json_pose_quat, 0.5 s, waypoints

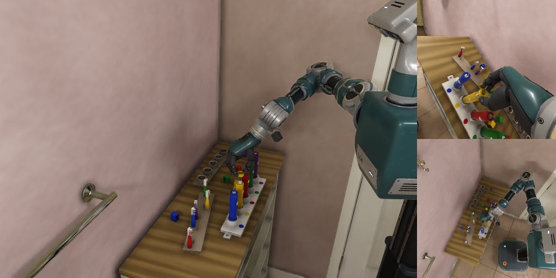R 403 -232 1049, -1 0 -100, 99 17 -1, 16, tips 15 30 124, 24 62 126, 6 61 125, -10 42 56, -22 42 51. Base. Camera 489 792 1703, 2 -89 -46, -100 -3 1
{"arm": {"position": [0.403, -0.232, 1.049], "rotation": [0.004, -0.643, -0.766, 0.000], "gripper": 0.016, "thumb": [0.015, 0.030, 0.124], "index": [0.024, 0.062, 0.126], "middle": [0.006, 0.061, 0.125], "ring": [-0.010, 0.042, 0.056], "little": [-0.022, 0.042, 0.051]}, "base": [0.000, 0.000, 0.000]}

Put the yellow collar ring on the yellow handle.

{"arm": {"position": [0.403, -0.234, 1.043], "rotation": [0.005, -0.643, -0.766, 0.000], "gripper": 0.002, "thumb": [0.017, 0.044, 0.120], "index": [0.022, 0.054, 0.124], "middle": [0.006, 0.058, 0.123]}}
